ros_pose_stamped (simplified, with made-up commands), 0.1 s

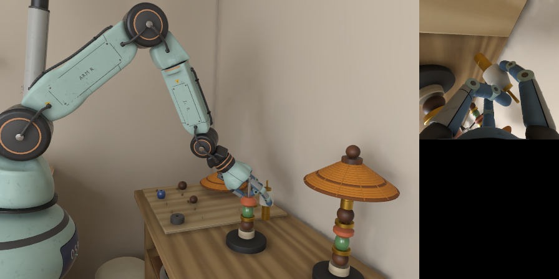R 596 77 907, 70 -7 -71, 71 -6 71, 44, tips 0 28 102, 28 15 152, -27 13 152. Base. Camera 256 -797 1265, 19 96 -19, 98 -19 3
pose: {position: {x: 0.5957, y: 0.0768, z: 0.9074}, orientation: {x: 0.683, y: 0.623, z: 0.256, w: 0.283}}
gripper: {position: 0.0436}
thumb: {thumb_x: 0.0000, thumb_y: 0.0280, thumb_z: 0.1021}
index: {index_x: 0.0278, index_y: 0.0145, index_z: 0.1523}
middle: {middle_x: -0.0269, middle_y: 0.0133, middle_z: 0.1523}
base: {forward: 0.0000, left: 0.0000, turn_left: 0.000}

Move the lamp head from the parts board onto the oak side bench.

pose: {position: {x: 0.5947, y: 0.0770, z: 0.9013}, orientation: {x: 0.684, y: 0.624, z: 0.254, w: 0.279}}
gripper: {position: 0.0286}
thumb: {thumb_x: 0.0000, thumb_y: 0.0279, thumb_z: 0.1021}
index: {index_x: 0.0205, index_y: 0.0138, index_z: 0.1509}
middle: {middle_x: -0.0203, middle_y: 0.0136, middle_z: 0.1511}
base: {forward: 0.0000, left: -0.0002, turn_left: 0.000}
